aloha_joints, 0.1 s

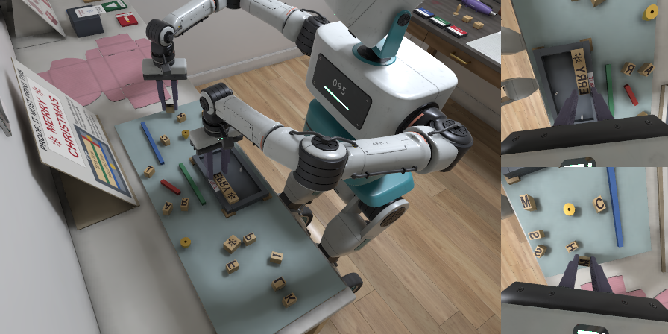R joints 107 69 -111 95 -85 84 136, 454 -417 852, 0 0 -100, 93 -36 0, 27. L joints 99 -4 -100 77 -79 81 -9, 430 -89 855, 0 0 -100, 100 4 0, 34. Torso joints 288. Base. Camera 692 503 1626, -35 -56 -75, -88 47 7
[1.722, -0.070, -1.753, 1.339, -1.375, 1.419, -0.150, 0.27, 1.862, 1.208, -1.944, 1.666, -1.478, 1.460, 2.372, 0.21, 0.288, 0.000, 0.000, 0.000]

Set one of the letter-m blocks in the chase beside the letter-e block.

[1.733, 0.001, -1.740, 1.392, -1.377, 1.435, -0.296, 0.31, 1.890, 1.202, -1.915, 1.685, -1.462, 1.511, 2.297, 0.18, 0.288, 0.000, 0.000, 0.000]
